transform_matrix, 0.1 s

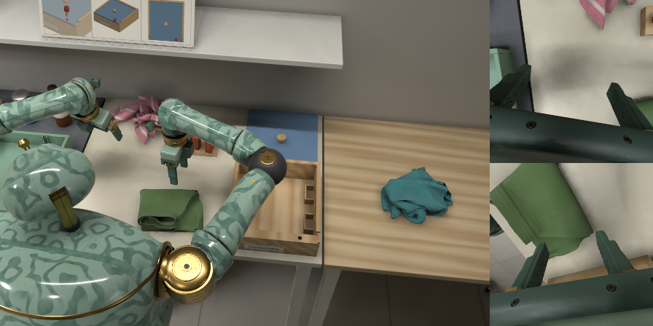R 497 -102 123, -11 -1 -99, 99 -12 -11, 64. L 572 147 169, 33 1 -94, -21 -97 -8, 102. Base. Camera -340 -425 1213, 64 10 -77, 18 -98 2
right matrix: 0.118 0.986 -0.114 0.497 0.993 -0.120 -0.014 -0.102 -0.027 -0.112 -0.993 0.123; gripper: 0.064
left matrix: 0.919 -0.209 0.335 0.572 -0.225 -0.974 0.007 0.147 0.325 -0.082 -0.942 0.169; gripper: 0.102
base: 0.000 0.000 0.000

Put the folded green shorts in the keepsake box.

right matrix: 0.004 0.991 -0.131 0.500 1.000 -0.007 -0.020 -0.085 -0.021 -0.131 -0.991 0.107
left matrix: 0.924 -0.104 0.367 0.588 -0.116 -0.993 0.013 0.151 0.363 -0.055 -0.930 0.167; gripper: 0.106
